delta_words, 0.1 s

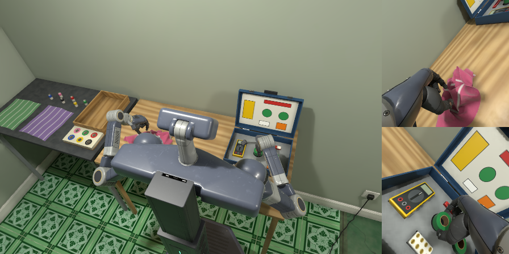R 259 1195 877, 1 100 -1, 12 0 99, 29, tips 14 17 124, 15 76 125, 6 45 63, -10 43 55, -22 42 51. L -384 1097 989, 0 100 0, -66 0 -75, 16, tips 15 -25 124, 15 -69 126, 7 -44 74, -10 -41 66, -21 -39 60. Base. Camera 1250, -7 74 67, 99 10 0

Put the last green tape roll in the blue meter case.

R down 2 away 2 tipaway 1 close 15t501518497i502482497m500500500r500500500l500500500 L right 0 open 1t500500500i500500500m500500500r500500499l500500499 B500500500
